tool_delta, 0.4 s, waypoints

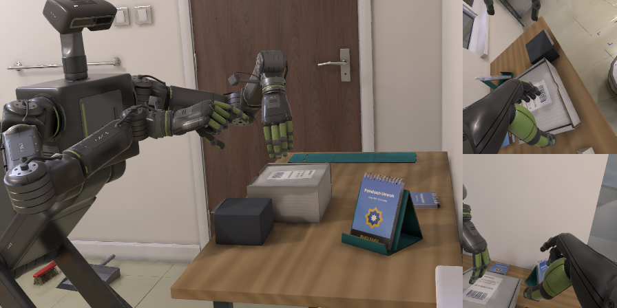R -22 300 1497, 78 59 21, 63 -70 -33, 55, tips 15 -1 124, 15 94 125, 7 44 74, -9 40 65, -21 38 59. L 86 387 1681, 10 98 20, 9 -21 97, 83, tips 15 2 124, 21 -96 125, 4 -96 125, -12 -96 121, -28 -96 107. Base. Camera 539, -2 23 97, 100 7 0

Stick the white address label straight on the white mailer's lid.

R501500500500500500501t500500501i500500500m500500500r500500499l500500499 L500583473500500500501t500500500i500500500m500500500r500500500l500500500 B500500500
